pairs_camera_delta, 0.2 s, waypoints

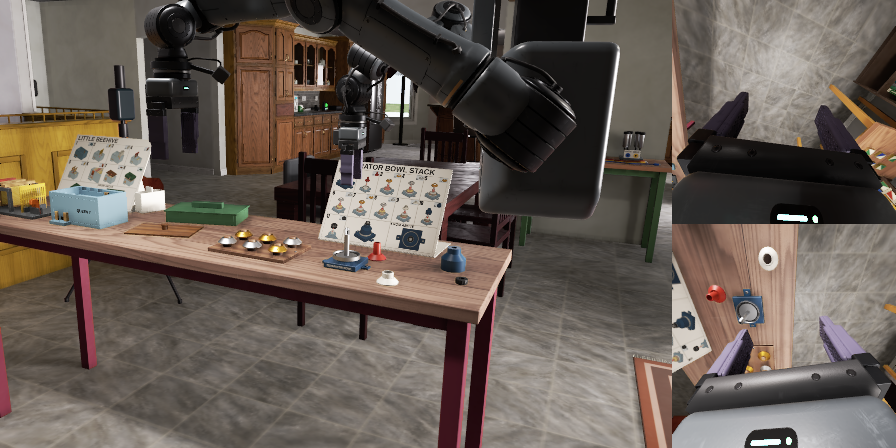R 38 -116 1364, -2 97 24, -24 23 -94, 94. L -288 -134 996, -2 97 24, -24 23 -94, 94. Base. Camera 487, 2 -97 -24

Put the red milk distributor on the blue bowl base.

R: position x=+16 y=+25 z=+45 rotation rx=+0.1 ry=+0.0 rz=+0.0 grip=-40 | L: position x=+0 y=+0 z=+0 | base forward=+0 left=+0 turn_left=+0.0
